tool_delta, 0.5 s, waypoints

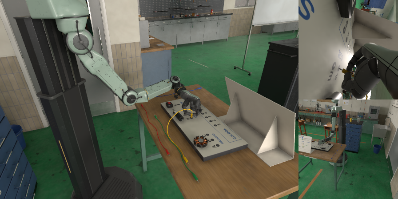R 231 641 945, -17 53 -83, 98 0 -20, 0, tips 23 43 129, 26 66 131, 8 54 76, -14 52 67. Base. Camera 700, -2 48 88, 100 5 0

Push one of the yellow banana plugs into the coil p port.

R508500490500500500501t502514493i502486491m500500500r500500500 B500500500
